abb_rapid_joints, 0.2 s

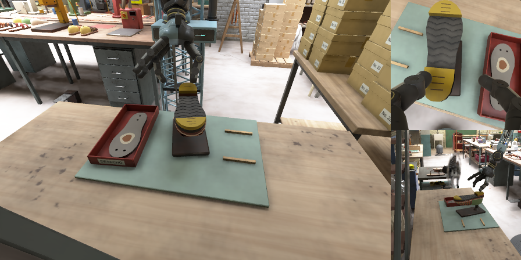R joints 6 23 19 129 -139 12 -135, 703 108 206, 60 8 -80, 17 -98 3, 76, tips 0 -52 177, 30 124 157, 0 48 178, -30 125 157. Torso joints 575. Camera 1298 213 458, -78 -6 -62, -8 100 1
MoveAbsJ [6.4,23.1,18.8,129.4,-138.6,11.6,-135.2], vmax, fine, tool0;
g_MoveTo 76.4;
Set_thumb [0.0,-51.8,176.6];
Set_index [30.3,124.0,157.3];
Set_middle [0.0,47.9,178.2];
Set_ring [-30.3,124.9,156.8];
Set_torso [574.5];

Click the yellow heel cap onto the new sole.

MoveAbsJ [0.8,23.4,16.4,129.3,-133.6,13.0,-137.1], vmax, fine, tool0;
g_MoveTo 73.6;
Set_thumb [0.0,-48.8,175.6];
Set_index [30.3,125.7,156.8];
Set_middle [0.0,47.6,178.1];
Set_ring [-30.3,124.0,156.7];
